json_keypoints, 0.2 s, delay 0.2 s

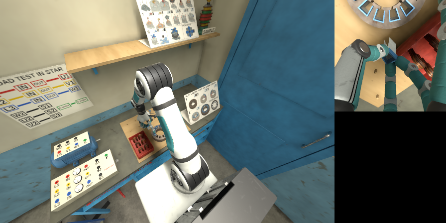R 535 -11 128, -12 -6 -99, 14 99 -8, 15, tips 0 -17 146, 93 -30 143, 9 13 146, -8 12 146, -89 -29 145. Base. Camera 8 143 885, 55 -37 -75, -56 -83 0
{"arm": {"points": [549.1, -3.1, 247.0, 532.8, -28.2, 129.4, 537.7, 6.6, 126.6], "thumb": [0.0, -16.9, 146.3], "index": [92.9, -30.3, 143.5], "middle": [8.9, 12.8, 145.6], "ring": [-7.9, 11.9, 146.4], "little": [-89.4, -29.2, 145.3]}, "base": [0.0, 0.0, 0.000]}

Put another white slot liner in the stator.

{"arm": {"points": [459.7, -9.3, 241.3, 454.5, -40.4, 125.0, 444.6, -22.6, 122.5], "thumb": [0.0, -6.1, 140.6], "index": [89.8, -29.2, 144.5], "middle": [6.1, 6.0, 141.9], "ring": [-4.9, 3.6, 141.7], "little": [-89.0, -29.1, 145.5]}}
